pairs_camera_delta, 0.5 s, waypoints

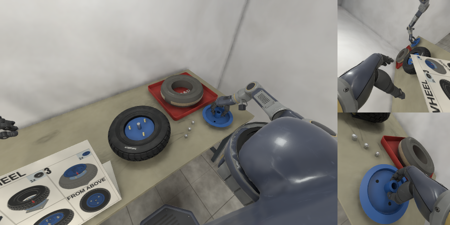R 303 4 805, 1 67 74, -88 -35 32, 30, tips 15 24 124, 24 69 125, 6 69 125, -10 40 60, -21 40 55. L -449 88 340, 25 24 94, -74 67 3, 96, tips 15 12 123, 21 -105 125, 4 -106 125, -13 -107 122, -29 -105 102. Base. Camera 1454, 0 -67 -74

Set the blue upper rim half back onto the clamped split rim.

R: position x=-7 y=-80 z=-92 rotation rx=+0.1 ry=-0.6 rz=-0.1 grip=-15 thumb thumb_x=+2 thumb_y=+21 thumb_z=-6 index index_x=-2 index_y=-11 index_z=-3 middle middle_x=+0 middle_y=-11 middle_z=-4 ring ring_x=+0 ring_y=+1 ring_z=-3 little little_x=+0 little_y=+1 little_z=-3 | L: position x=+0 y=+1 z=+0 rotation rx=+0.1 ry=+0.0 rz=+0.0 thumb thumb_x=+0 thumb_y=+0 thumb_z=+0 index index_x=+0 index_y=-1 index_z=+0 ring ring_x=+0 ring_y=+1 ring_z=+0 little little_x=+0 little_y=-1 little_z=+0 | base forward=+0 left=+0 turn_left=+0.0
